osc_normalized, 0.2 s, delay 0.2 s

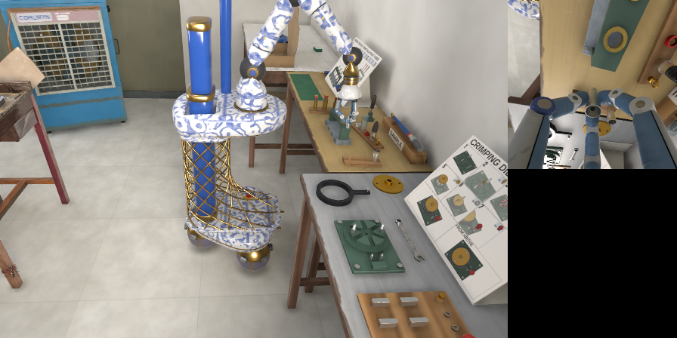R 456 -186 935, 8 -17 -98, 97 -20 12, 14, tips 0 -14 146, 14 8 145, -14 8 146. Base. Camera -8 -1471 1572, 5 82 -57, 100 -4 4

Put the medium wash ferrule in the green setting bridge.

[0.000, 0.278, 0.031, -0.071, -0.023, 0.136, 1.00, 0.000, 0.000, 0.000, 0.000, 0.000, 0.000, 0.000, 0.000, 0.000, 0.000, 0.000, 0.000]
